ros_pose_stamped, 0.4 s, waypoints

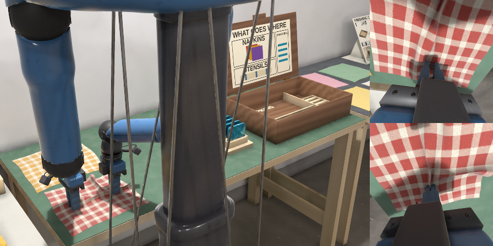R 428 -73 813, 0 0 -100, 100 1 0, 2. L 427 78 817, 0 0 -100, -100 -1 0, 14. Base. Camera -783 507 1678, 73 -53 -42, -59 -81 -1
right_pose: {position: {x: 0.4285, y: -0.0730, z: 0.8132}, orientation: {x: -0.703, y: -0.711, z: -0.001, w: 0.002}}
right_gripper: {position: 0.0019}
left_pose: {position: {x: 0.4269, y: 0.0783, z: 0.8171}, orientation: {x: 0.709, y: -0.705, z: -0.001, w: 0.002}}
left_gripper: {position: 0.0140}
base: {forward: 0.0000, left: 0.0000, turn_left: 0.000}

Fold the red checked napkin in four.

right_pose: {position: {x: 0.4283, y: -0.0731, z: 0.8119}, orientation: {x: -0.704, y: -0.711, z: -0.001, w: 0.003}}
right_gripper: {position: 0.0029}
left_pose: {position: {x: 0.4329, y: 0.0774, z: 0.8253}, orientation: {x: 0.709, y: -0.705, z: -0.001, w: 0.001}}
left_gripper: {position: 0.0352}
base: {forward: 0.0000, left: 0.0001, turn_left: 0.000}
